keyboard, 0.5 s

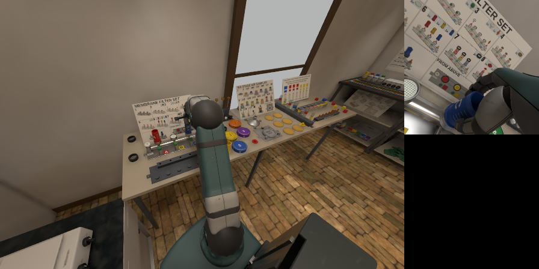R -102 572 752, 0 100 0, -23 -1 97, 43, tips 15 17 124, 24 75 125, 7 76 125. Base. Head -38 41. Camera 709, 0 65 76, 100 0 0

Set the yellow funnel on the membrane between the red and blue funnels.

> r19 z8 index 0 2 0 middle -1 0 0
